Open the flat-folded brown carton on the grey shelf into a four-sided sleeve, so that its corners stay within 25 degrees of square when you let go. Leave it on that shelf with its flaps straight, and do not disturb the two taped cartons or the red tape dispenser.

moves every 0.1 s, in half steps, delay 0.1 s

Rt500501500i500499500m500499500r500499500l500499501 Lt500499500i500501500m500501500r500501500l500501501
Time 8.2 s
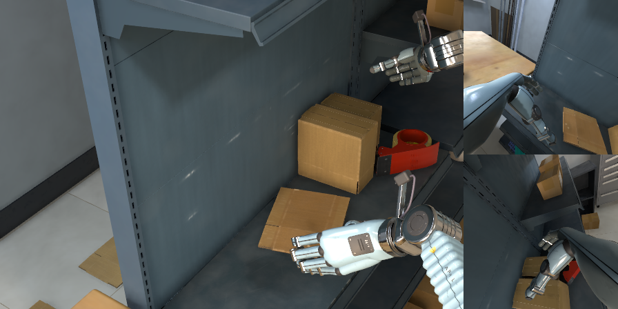C536 R576705617413543524543544579108t516523626i525655627m507655627r489656622l472656603e667677600 L532721490514558581596471504108t516477626i525345627m507345627r489344622l472344603e581695382

R501502497496502502500t500508502i500488500m500488500r500488500l500493503 L492504501t500492502i500512500m500512500r500512500l500508503
R501506493491506504500t500510502l500491503 L480508504501502497500t500490502l500509503e489506505
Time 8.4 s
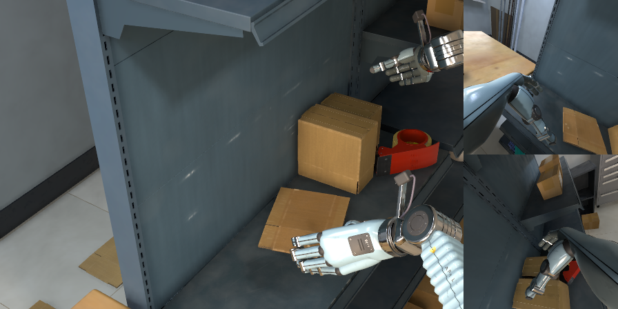C536 R576705617413543524543544579108t516524626i525654627m507654627r489655622l472655604e667677600 L532721490514558581596471504108t516476626i525346627m507346627r489345622l472345604e581695382

R501510487485510506500t500511500i500488500m500488500r500488500l500488501 L470514506502502495500t500489500i500512500m500512500r500512500l500511501e485508506
R503512481480512510500t500511499i500488500m500488500r500488500l500489500 L463520509505504496500t500489499i500512500m500512500r500512500l500511499e484508509
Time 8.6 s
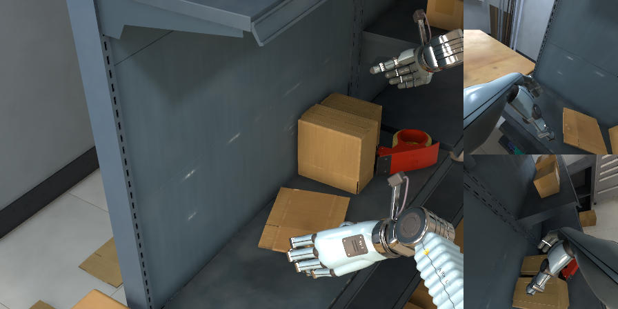C536 R576706616413542524544548576097t516531628i525644627m507644627r489645622l472647607e666677600 L529723490515557581595470503097t516469628i525356627m506356627r489355622l472353607e580695382

R504514479475514512500t500511499i500489500m500489500r500489500l500490499 L461524510506504498500t500489499i500511500m500511500r500511500l500510499e485510506
R504516477471516514500i500495500m500495500r500495500l500496500 L462524507504504500500i500505500m500505500r500505500l500504500e487510505
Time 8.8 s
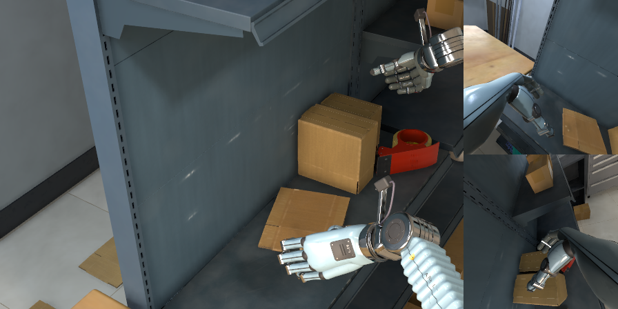C536 R577707614412540525546556569085t516535629i525637627m506637627r489637622l473639607e666677600 L525725491518555582595468501085t516465629i525363627m506363627r489363622l473361606e578696383

R500518474471518514500t500507499i500497500m500497500r500498500l500498500 L466526505506504504500t500493499i500502500m500503500r500502500l500502500e491512504
R499518472470518512500t500501500i500499500m500499500r500499500 L469528504507504508500t500499500m500501500r500501500e494514500
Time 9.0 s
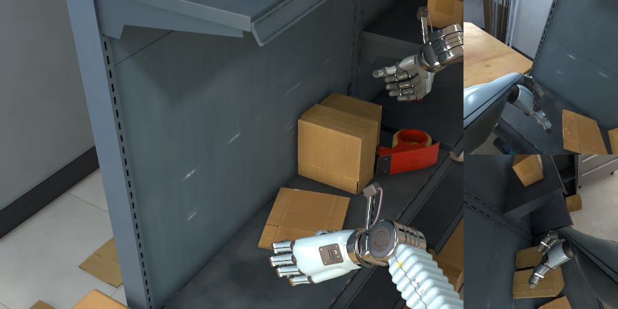C536 R577709611412538527546566559074t516543628i525633627m506634627r489634622l473637606e665677600 L520728492519554582595468499074t516457628i525367627m506366627r489366622l473363606e577697384

R499516472470516512500t500502500i500496500m500497500l500499500 L473526502506504508500t500498500i500504500m500502500l500501500e495516498
R499516472471516514500t500501500i500499500m500499500 L477524503506504510500t500499500i500501500m500501500e494520500
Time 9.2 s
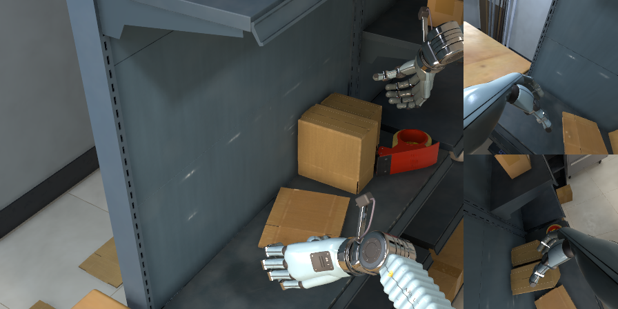C536 R577711608412537529547575548072t516544628i525632627m506633627r489633622l473636606e664677600 L517731493519552583596471496072t516456628i525367627m506367627r489367622l473365606e576699384

R498518475469518515500t500504500i500498500m500499500 L482524503506504510500t500496500i500502500m500501500
R496516474469518515500t500501500i500502500m500501500 L484524504509504511500t500499500i500499500m500499500
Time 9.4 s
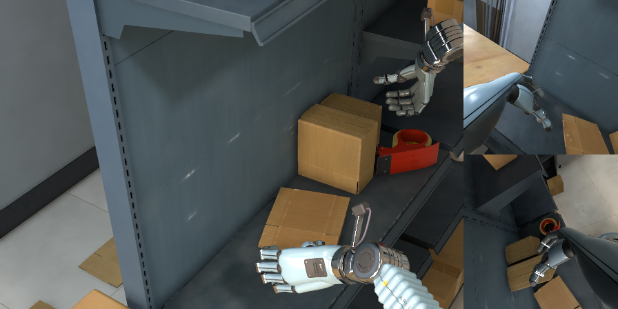C536 R577713605412535531545582536070t516545628i525631627m506631627r489633622l473636606e664678601 L515734493519551584597475493070t516455628i525369627m506368627r489367622l473365606e575701384

R496514474470516512500 L486526508507502512500
R493514473470516512500 L488526513507502512500
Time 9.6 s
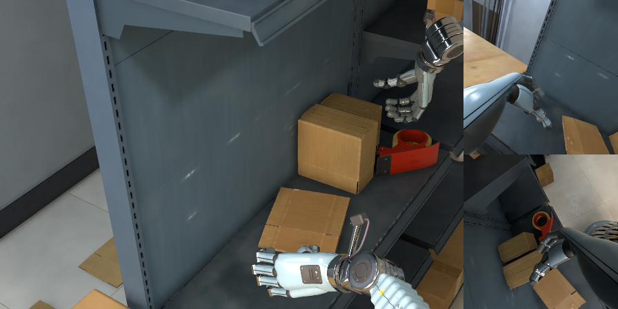C536 R576715602412534533542588522068t516547628i525631627m506632627r489633622l473636606e665678601 L513737494518549585597480491068t516453628i525369627m506368627r489367622l473364606e575702384

R491514473471518514500 L492526516507502512500
R494514474471518514500 L493528520505502513500
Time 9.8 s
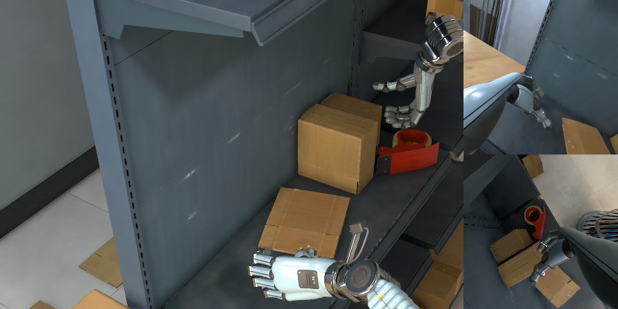C536 R575716599413534535539592509070t516546628i525632627m506632627r489633622l473636606e665679601 L511740496517548586598484489069t516454628i525368627m506367627r489367622l473364606e574702385

R491512473469516515500 L495528526505502513500
R489510474469516515500 L496528528505500513500e470530517
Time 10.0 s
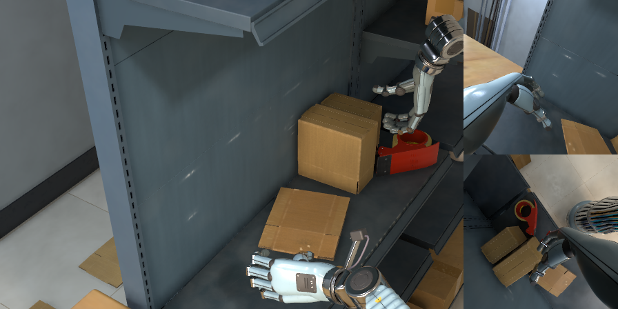C536 R574718596413533538534594496070t516546628i525632627m506632627r489633622l473636606e665680602 L511743498515547587599490488069t516454628i525368627m506367627r489367622l473364606e571703386

R490512476471516514500 L497528529503500514500e471556514
R489510474471516514500e507508501 L498530531502498514500e473580513
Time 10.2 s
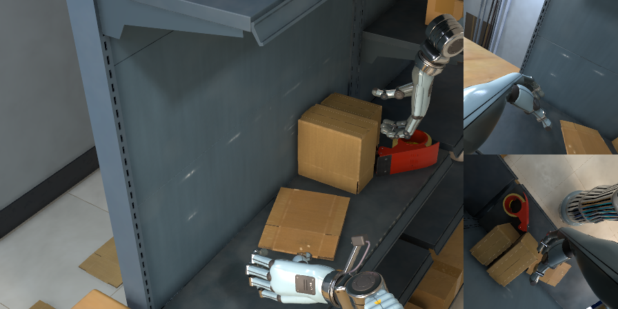C536 R573719594414532540528595483070t516546628i525632627m506632627r489633622l473636606e666681602 L510746502513546588599495488069t516454628i525368627m506367627r489367622l473364606e568706388

R488510475470516512500e510508503 L499532535499496513500e475592519
R486508477469518515500 L501530540498496512500
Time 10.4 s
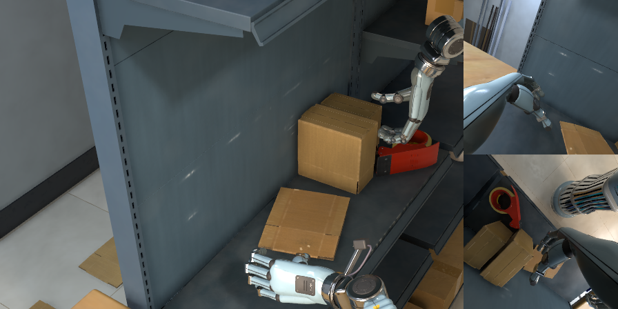C536 R572720591415533542522593471070t516546628i525632627m506632627r489633622l473636606e667682602 L509749505510546588599501489069t516454628i525368627m506367627r489367622l473364606e565715390

R487508479469518515500 L504530542498496512500
R487506479471516514500 L505528539497496514500
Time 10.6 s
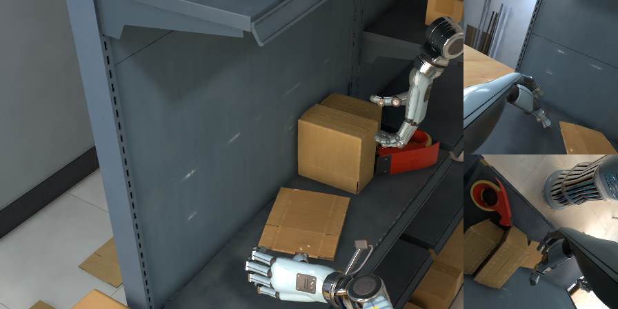C536 R570721589417533544514590459070t516546628i525632627m506632627r489633622l473636606e668683603 L509753510506547588599505490069t516454628i525368627m506367627r489367622l473364606e562725392

R485506478471516514500 L504528537495494513500
R484506481471516514500 L507528538495492513500
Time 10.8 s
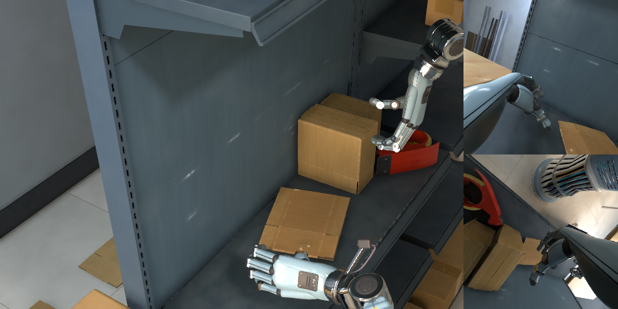C536 R569722586418534546506586449070t516546628i525632627m506632627r489633622l473636606e669684603 L510756514502549587599511492069t516454628i525368627m506367627r489367622l473364606e561735396

R484506483469516515500 L509526537495490513500
R484504483469516515500 L509524537494490511500e491562551
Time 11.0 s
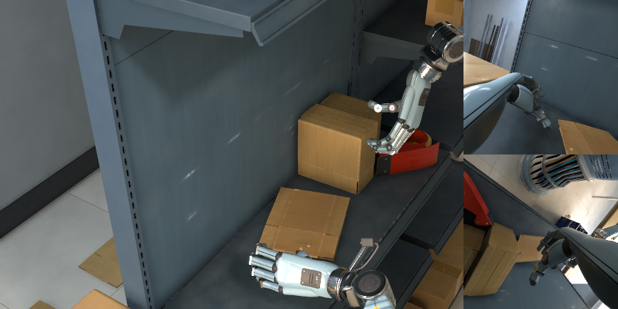C536 R567723584419535548498579439070t516546628i525632627m506632627r489633622l473636606e670685603 L510759518496551586599516495069t516454628i525368627m506367627r489367622l473364606e559743401

R484502483471516514500 L511522537492490512500e491554553
R483502485471518514500 L511522537492488512500e496554558
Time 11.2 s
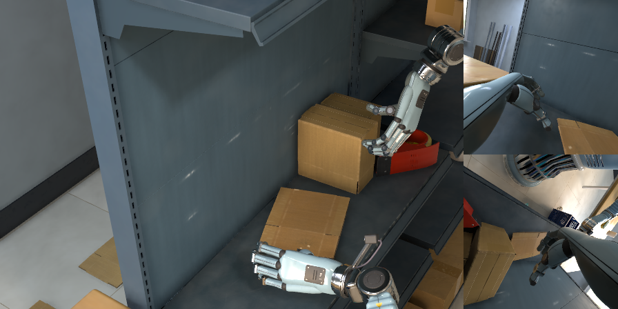C536 R565723582421536549489571430070t516546628i525632627m506632627r489633622l473636606e672687604 L511762522491553585598520498069t516454628i525368627m506367627r489367622l473364606e558750407

R484502487473516513500 L512520534492488512500e499550556
R487502490475514512500 L513518531491490510500m500501500e500544552
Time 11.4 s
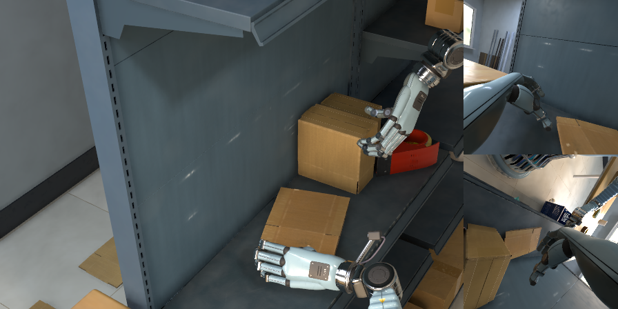C536 R563723581422537551480562424070t516546628i525632627m506632627r489633622l473636606e673688604 L512764526484555582597525502069t516454628i525368627m506367627r489367622l473364606e558756413

R490502491480510510500 L511516526492492507500e500534543
R493500492486508508500 L506512521496494506500e501524534
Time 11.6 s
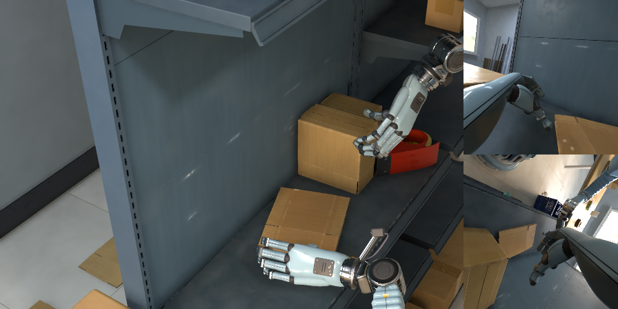C536 R562724580423539551474554420070t516546628i525632627m506632627r489633622l473636606e674689604 L513766529479557580596528505069t516454628i525368627m506368627r489367622l473364606e558761419

R496500495491504504500 L505506511497496503500
L502502504
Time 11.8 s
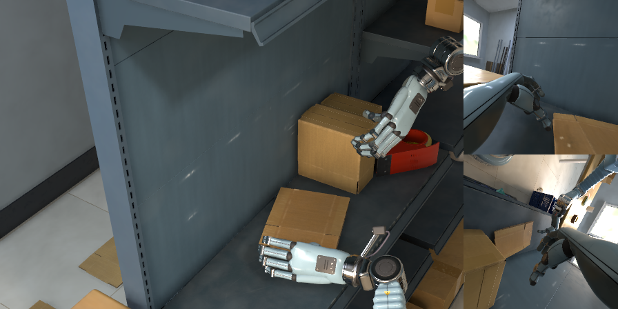C536 R561724579424539552470550418070t516546628i525632627m506632627r489633622l473636606e675690604 L513767531476557578595531507069t516454628i525368627m506368627r489367622l473364606e558764423

hold
hold
